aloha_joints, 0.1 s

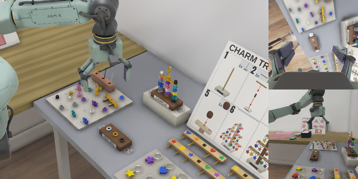R joints -56 104 72 114 -110 -100 -117, 642 -29 176, 0 0 -100, 82 -58 0, 115. Torso joints 613. Base. Camera -168 -657 935, 67 43 -61, 56 -83 2
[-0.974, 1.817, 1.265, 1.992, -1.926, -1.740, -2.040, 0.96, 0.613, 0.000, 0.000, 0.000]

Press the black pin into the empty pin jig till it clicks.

[-0.960, 1.815, 1.308, 1.922, -1.891, -1.754, -2.026, 0.63, 0.613, 0.000, 0.000, 0.000]
